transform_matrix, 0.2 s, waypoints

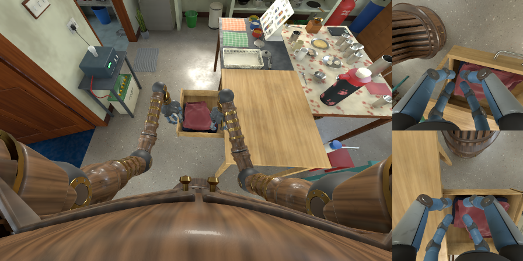R 564 -130 214, -4 0 -100, 72 70 -3, 44, tips 0 -32 178, 32 0 179, 0 31 178, -31 0 179. L 616 155 176, -16 -27 -95, 56 77 -31, 24, tips 0 21 179, 21 0 179, 0 -23 179, -21 0 179. Base. Camera 98 3 1076, 44 2 -90, 4 -100 0
right matrix: -0.698 0.715 -0.040 0.564 0.716 0.698 0.001 -0.130 0.029 -0.028 -0.999 0.214; gripper: 0.044; thumb: 0.000 -0.032 0.178; index: 0.032 0.000 0.179; middle: 0.000 0.031 0.178; ring: -0.031 0.000 0.179
left matrix: -0.815 0.558 -0.159 0.616 0.579 0.768 -0.273 0.155 -0.030 -0.315 -0.949 0.176; gripper: 0.024; thumb: 0.000 0.021 0.179; index: 0.021 0.000 0.179; middle: 0.000 -0.023 0.179; ring: -0.021 0.000 0.179
base: 0.000 0.000 0.000

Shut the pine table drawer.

right matrix: -0.698 0.716 0.011 0.547 0.716 0.698 -0.006 -0.147 -0.012 0.004 -1.000 0.226; index: 0.031 0.000 0.179; middle: 0.000 0.032 0.179; ring: -0.032 0.000 0.178
left matrix: -0.856 0.506 -0.107 0.622 0.508 0.781 -0.365 0.178 -0.101 -0.366 -0.925 0.175; gripper: 0.014; thumb: 0.000 0.015 0.179; index: 0.015 0.000 0.179; middle: 0.000 -0.017 0.179; ring: -0.015 0.000 0.179
